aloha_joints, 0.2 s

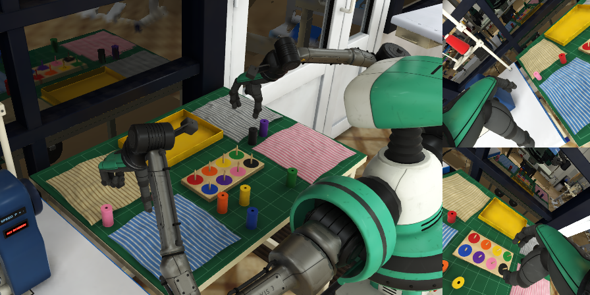R joints 116 32 -83 103 -109 90 -110, 537 -36 1069, 1 0 -100, 100 0 1, 56, tips 15 12 125, 24 82 125, 6 83 125, -10 40 66, -21 39 59. L joints 16 76 34 117 81 -98 18, 426 417 1088, 0 0 -100, -100 1 0, 96, tips 15 12 123, 23 -106 124, 6 -106 125, -10 -40 66, -21 -39 60. Torso joints 199. Base. Camera -272 853 1764, 58 -58 -57, -68 -73 4
[0.288, 1.323, 0.601, 2.039, 1.409, -1.709, 0.317, 1.00, 0.015, 0.012, 0.123, 0.023, -0.106, 0.124, 0.006, -0.106, 0.125, -0.010, -0.040, 0.066, -0.021, -0.039, 0.060, 2.024, 0.558, -1.441, 1.799, -1.900, 1.566, -1.919, 0.58, 0.015, 0.012, 0.125, 0.024, 0.082, 0.125, 0.006, 0.083, 0.125, -0.010, 0.040, 0.066, -0.021, 0.039, 0.059, 0.199, 0.000, 0.000, 0.000]

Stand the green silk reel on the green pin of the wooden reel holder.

[0.288, 1.324, 0.601, 2.040, 1.408, -1.709, 0.317, 1.00, 0.015, 0.012, 0.123, 0.023, -0.106, 0.124, 0.006, -0.106, 0.125, -0.010, -0.040, 0.066, -0.021, -0.039, 0.060, 1.985, 0.675, -1.455, 1.951, -1.923, 1.552, -1.880, 0.58, 0.015, 0.011, 0.125, 0.024, 0.083, 0.125, 0.006, 0.082, 0.125, -0.010, 0.040, 0.066, -0.020, 0.039, 0.060, 0.199, 0.000, 0.000, 0.000]
